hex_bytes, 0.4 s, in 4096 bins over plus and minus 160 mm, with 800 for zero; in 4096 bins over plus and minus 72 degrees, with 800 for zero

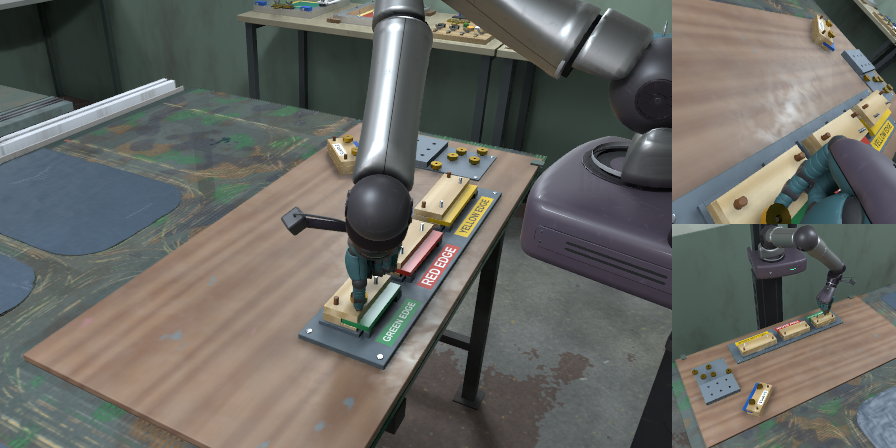R 42 542 739, -1 100 0, 5 0 100, 10, tips 16 28 124, 15 61 125, 7 45 62, -10 43 56, -22 41 51. Base. Camera 602, 1 50 87, 100 -1 0

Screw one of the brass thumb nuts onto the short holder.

7FB801802802803CE4FFF800800800800800800800800800800800800800800800800800800
